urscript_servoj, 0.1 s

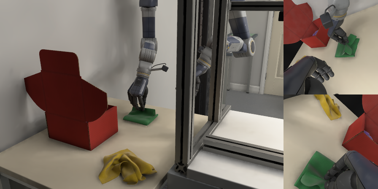R joints -1 1 -27 87 -14 -62 31, 419 -63 50, -14 0 -99, 99 0 -14, 0, tips 12 36 125, 21 50 126, 3 51 127, -12 47 122, -27 49 110. L joints -51 -16 45 110 36 -70 -42, 366 136 131, 0 0 -100, -67 74 0, 40, tips 15 -19 124, 21 -74 125, 4 -74 126, -12 -75 122, -28 -76 109. Torso joints 741. Base. Camera 1452 559 549, -81 -49 -34, -51 86 -3
servoj([-0.0116, 0.0163, -0.4725, 1.5206, -0.2479, -1.0888, 0.5490]) # right
rq_move(255) # right
set_thumb([0.012, 0.036, 0.125]) # right
set_index([0.021, 0.050, 0.126]) # right
set_middle([0.003, 0.051, 0.127]) # right
set_ring([-0.012, 0.047, 0.122]) # right
set_little([-0.027, 0.049, 0.110]) # right
servoj([-0.8824, -0.2789, 0.7911, 1.9123, 0.6226, -1.2149, -0.7383]) # left
rq_move(149) # left
set_thumb([0.015, -0.019, 0.124]) # left
set_index([0.021, -0.074, 0.125]) # left
set_middle([0.004, -0.074, 0.126]) # left
set_ring([-0.012, -0.075, 0.122]) # left
set_little([-0.028, -0.076, 0.109]) # left
set_torso([0.741])
set_base([0.000, 0.000, 0.0000])

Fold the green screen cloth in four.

servoj([-0.0128, -0.0040, -0.4726, 1.5051, -0.2781, -1.0356, 0.5684]) # right
set_thumb([0.016, 0.050, 0.122]) # right
set_index([0.021, 0.043, 0.123]) # right
set_middle([0.004, 0.047, 0.125]) # right
set_ring([-0.012, 0.046, 0.122]) # right
set_thumb([0.015, -0.020, 0.124]) # left
set_middle([0.004, -0.074, 0.125]) # left
set_ring([-0.012, -0.074, 0.122]) # left
